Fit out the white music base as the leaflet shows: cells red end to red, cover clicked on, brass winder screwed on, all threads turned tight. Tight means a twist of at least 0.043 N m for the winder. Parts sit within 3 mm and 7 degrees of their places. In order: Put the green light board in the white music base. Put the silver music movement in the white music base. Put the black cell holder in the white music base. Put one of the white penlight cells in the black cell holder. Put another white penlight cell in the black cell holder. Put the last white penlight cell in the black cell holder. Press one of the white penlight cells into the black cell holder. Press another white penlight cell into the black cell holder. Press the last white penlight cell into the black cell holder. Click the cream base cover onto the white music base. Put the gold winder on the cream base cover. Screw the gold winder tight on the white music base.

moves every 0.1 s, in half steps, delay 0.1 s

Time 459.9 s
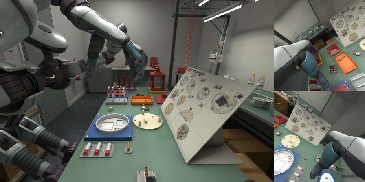C519 R481519335500600500600500503119t521486652i530630654m506630655e395526258 L495524480499600501400499497119t522514652i530370654m506370654e422517572

hold
B499500494
B497500479
B494499460
B493499447
B492499444
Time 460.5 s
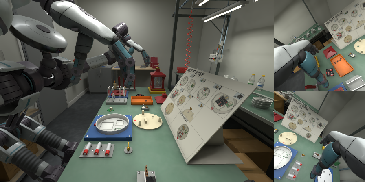C519 R470519321500600500600500494119t521486652i530630654m506630655e377526252 L498524463499600500400499507119t522514652i530370654m506370654e434517563

B493499451
B495499467
hold
hold
hold
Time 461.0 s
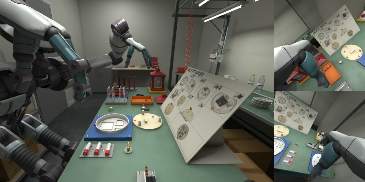C519 R456519307500600500599500484119t521486652i530630654m506630655e357526248 L498523446500600501401499517119t522514652i530370654m506370654e445517551

hold
hold
hold
hold
hold
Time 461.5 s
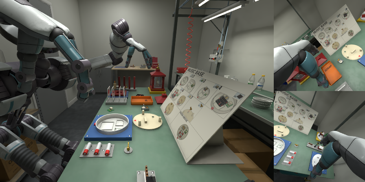C519 R457519307500600500599500484119t521486652i530630654m506630655e357526248 L498524446500600501401499517119t522514652i530370654m506370654e445517551

hold
Li499500500m500503500
Li497500500m500524497
Li494500499m501558479
Li493500499m502568450
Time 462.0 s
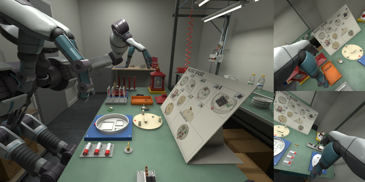C519 R457519307500600500599500484119t521486652i530630654m506630655e357526248 L499524446499600501401499517109t522514652i527371653m506398650e445517551

Lm502547445
Lm502518461
hold
Lm500501495
hold
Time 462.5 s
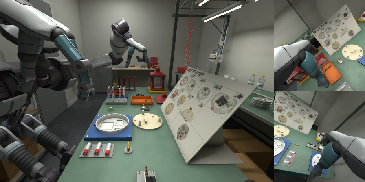C519 R457519307500600500599500484119t521486652i530630654m506630655e357526248 L499524446499600501401499517085t522514652i522371653m508446593e445517551

hold
Ri498500500m500488500
Ri495500500m500458491
Ri493500499m501433464
Ri494500499m503441445
Rm501468454
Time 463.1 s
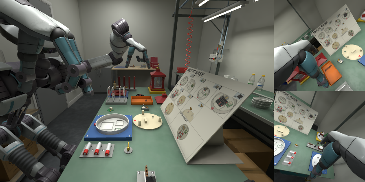C519 R457519307500600500599500484089t521486652i524629653m507564621e357526248 L499524446499600501401499517085t522514652i522371653m508446593e445517551

Rm500493476
Rm501498490
Rm501499494
hold
hold
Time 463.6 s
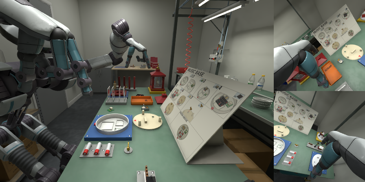C519 R457519307500600500599500484085t521486652i522629653m509554593e357526248 L499524446499600501401499517085t522514652i522371653m508446593e445517551

R500500510500498500500t500502501i499491502 Lt500498501i500509502
R501500526500496500500t500505501i500487502 Lt500495501i500513502
R502500554500490500500t500508501i500486501 Lt500492501i500514501
R502500580500484500500t500511501i500488500 Lt500489501i500512500
R503500598500482500500t500512501i500490500 Lt500488501i500510500
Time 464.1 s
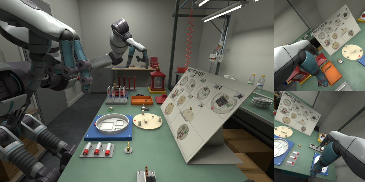C519 R457519317500600500600500490069t521494654i522613654m509554593e363525249 L499524446499600501401499517069t522506654i522387654m508446593e445517551

R503500605500480500500i500490500e561478516 Li500510500
R503500605500480500500t500505498i500489500e559474518 Lt499495498i499511500
R501500604502480501500t500506499i500489500e563476520 Lt499494499i499511500
R503500602502480501500t500508499i500489500e567478524 Lt500492499i500511500
R503502605502480501500t500510500i501489500e571474529 Lt500490500i501511500
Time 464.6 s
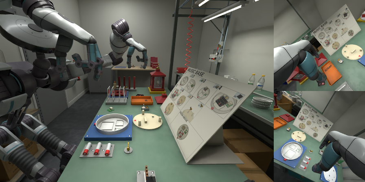C519 R457518345500600499600500508048t522507653i522596654m509554593e380518255 L499524446500600501401499517048t521493653i521403654m508446593e445517551

R503504605500480500500t500511500i501489500 Lt500489500i501511500
R503508605501480498500t500511500i501489500 Lt500489500i501511500
R504532604503480500500t500511500i501490500 Lt500489500i501511500
R504560604502480501500t500511500i500496500e567504534 Lt500489500i500504500
R504586604500480500500t499510500i500496500e566514532 Lt500490500i500504500
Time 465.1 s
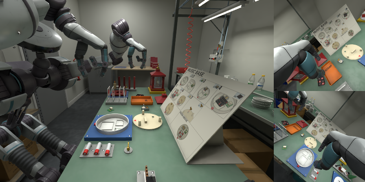C519 R458525372500600499597500526024t522523653i523581655m509554593e399515264 L499524446500600501401499517024t521477653i523419655m508446593e445517551

R504600604501480498500t500510500e567526534 Lt500490500i500502500
R503608605503480500500t500510500e573534540 Lt500490500
R503610605503480500500t501510498i502489497m500500499e576536548 Lt501490498i502512497m500500499
R504610604500482500500t500499500i500500501m499500500 Lt500501500i500501500m501500500
R504606604501482498500t500499501i500502501 Lt500501501i500498501
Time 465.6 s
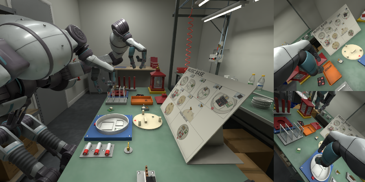C519 R458552399500600499591501542007t522537652i524574653m509554592e419522276 L499523446500600501401499517007t522463652i524427653m508446592e445517551

R502606600501480498500t500503500i500499500 Lt500498500i500501500
R503596592503482500500t502521494i503481493m500500497 Lt502479495i503518494m500500497
R503570565503488500500t500502500i500502500m501500500 Lt500498500i499498500m499500500
R502540537501494498500 Li499492502
R502516511i498513504m500500502
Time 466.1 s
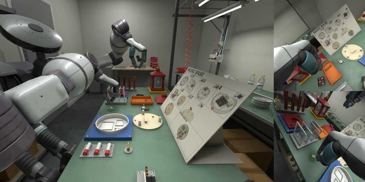C519 R458573419500600499584500554003t522541652i524575654m509554592e434534290 L499524446499600501401499517003t522459652i524425654m508446592e445517551

R500506503
hold
hold
R500504500500498500500
R500510500e496498495
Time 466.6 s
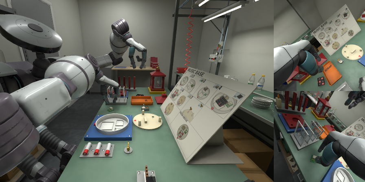C519 R458574420500600500584500554009t522537653i523579655m508554593e435534290 L499524446499600501401499517009t521463653i524421655m508446593e445517551

R499524502502498501500e496508495
R499536502502498501500e498522496
R500544500
R500542500
R500528500
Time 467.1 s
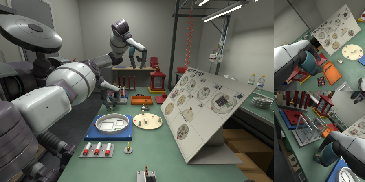C519 R458582420500600500583500555009t522537653i523579655m508554593e434539289 L499524446499600501401499517009t521463653i524421655m508446593e445517551

R499516502
R498510499
hold
Ri500501500
hold
R500508500t500501500i500498500
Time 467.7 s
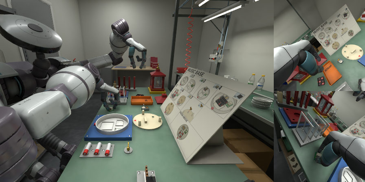C519 R458583420500600501583499555009t522537653i523579655m508554593e434541289 L498524446500600501401499517009t521463653i524421655m508446593e445517551

R500506500t500504500i501495500
R500502500
Rt500504500i501494500
Rt500504500i501494500
Rt500504500i501494500
Rt500502499i500495498
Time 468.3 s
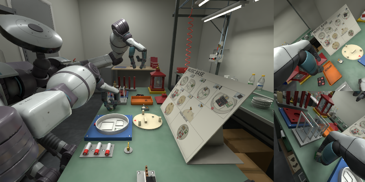C519 R458583420500600501583499555003t522541653i524575656m508554593e434540289 L499524446499600501401499517009t521463653i524421655m508446593e445517551

R498504499t500507497i501490496m500500497
Rt501513496i502486495m500499496
Rt502515496
R498494499i502487496m500500496
R502482494500502500500m500500496
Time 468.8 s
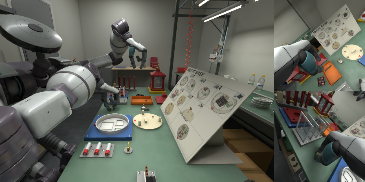C519 R458583420500600500583500555002t521541653i524572655m508554589e434540289 L499524446500600501401499517009t521463653i524421655m508446593e445517551

R511456473500510497500m500500496
R521432443500522497500m500500496
R530420407500534497500
R538426383502544497500m500500496e428456436
R544450370501548496500e420472429
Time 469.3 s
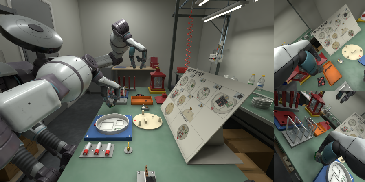C519 R463569406502600500592498539002t521540654i524571654m508554583e424531279 L499524446499600500401499517009t521463653i524421655m508446593e445517551

R549478366501550496500m500501497e421492435
R549504369501550496500e426512442
R547524375501548496500e434520452
R536546399501538496500m500501498e447528464
R525558431500528497500e465530476
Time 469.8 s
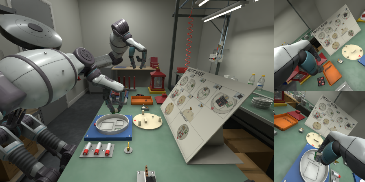C519 R476567373506600501600494497002t521540654i524571654m508555580e405534264 L499524446500600501401499517009t521463653i524421655m508446593e445517552

R512552464
R506534489498506499500
hold
R499506502
hold
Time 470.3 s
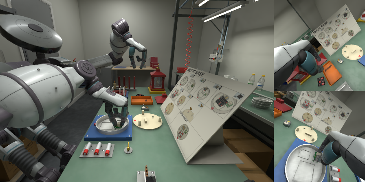C519 R478576367507600501599493488003t521540654i524571654m508556578e403538263 L499524446499600501401499517009t521463653i524421655m508446593e445517551

hold
R501502498499500502500
R501506498499500504500
R501512498
R500516497500500503500
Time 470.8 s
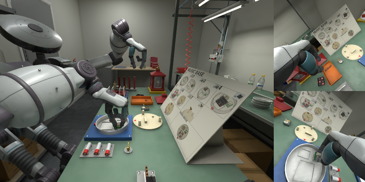C519 R478577366505600500599495488003t521540654i524571654m508556578e403538263 L499524446499600501401499517009t521463653i524421655m508446593e445517551

R500512497
R501508498
R498506499499500494500
R496506499500500487500
R494504501500500487500
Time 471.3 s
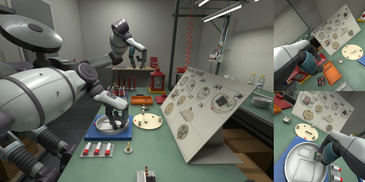C519 R478580366507600500599493488003t521540654i524571654m508556578e402540262 L499524446499600501401499517009t521463653i524421655m508446593e445517551

R497504500502500491500
R499504502501500496500
hold
R500502500t501514496i502487496
hold
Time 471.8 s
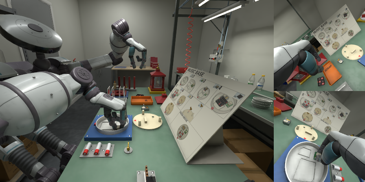C519 R477580366513599501598488488001t521542653i524571654m508556578e400541261 L499524446499600501401499517009t521463653i524421655m508446593e445517551

Rt501510497i501490497
R498502499t501503499i501497499
R496502499t500499500i500501500
hold
Rt500498500i500500499
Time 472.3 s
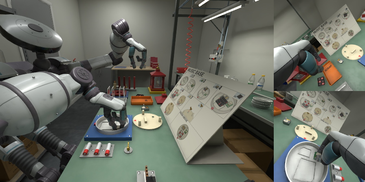C519 R477580366513599501598488488002t521542653i524573655m508556578e400541261 L499524446499600501401499517009t521463653i524421655m508446593e445517551

Ri500500499
Rt500497500i500501499
hold
Rt500497500
R500498500 L500500503
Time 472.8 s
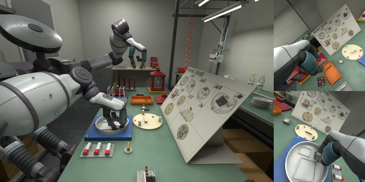C519 R477581366512599501598488488005t521539653i524574654m508556578e400541261 L499524446499600501401499517009t521463653i524421655m508446593e445517551

R500490500t501498500 L502500511
R502476504500502500500t501496500i499504500m500500502 L501500528
R509450514500508500500t501494501i499508501m500499506 L503500565
R519430532503516502500t500492501i498511501m500499505e558452536 L504502601e436522567
R537434561506532505500t500490500i498512500m500499508e594414571 L505514622
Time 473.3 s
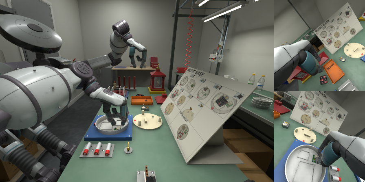C519 R479572368512599501598488482015t521533654i523581655m509555583e406536265 L499524458499600501401499517009t521463653i524421655m508446593e438520559

R555448587505546506500t500493500m500501505 L507526623498500499500
R565468600504554508500m500502505e627372634 L508544609
R570488603506558509500i500502500m500500503e617386647 L507556586
R570492603505562506500m500500503e604400657 L503554562
R567502606506562509500e601446665 L499538537
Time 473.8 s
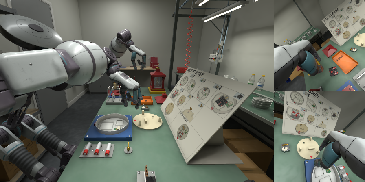C519 R494564393506600503579497439026t521526653i522590654m509555590e435510297 L500535483500600500401500517009t521463653i524421655m508446593e418530575

R572504607504562508500m500500502e591474667 L501524516
R573524608503560510500e576478671 L503514502
R572540607503560510500m500499502e562484673
R556540585502548507500e539484640
R533532555502530504500e517480593
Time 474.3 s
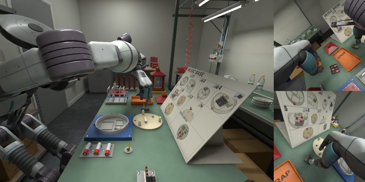C519 R511571420498600504537505407026t521526654i522590654m509554592e453504340 L501538486500600500401500517009t521463653i524421655m508446593e415531576

R516518522e503480545
R505504504501504498500
hold
hold
hold
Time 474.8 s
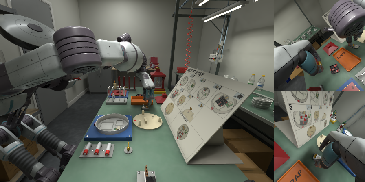C519 R513573422498600505531505405026t521526654i522590654m509554593e454502345 L500538485500600500401500517009t521463653i524421655m508446593e415531576

hold
R498504499e497492500
R500510497500502500500e497486508
R501522498e496482512
R501532498500504500500t500503500e500494510
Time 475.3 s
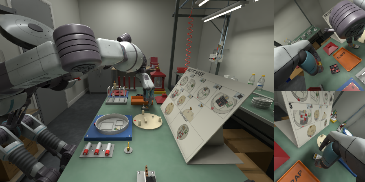C519 R513575422498600505530505405026t521526654i522590654m509554593e453499347 L500538485500600500401500517009t521463653i524421655m508446593e415531576

R501538498t500506500i500496501
R501538498
R501528498t500505500i500495500 L500500500
R500516500t500505500i501494500
Rt500505500i501493500
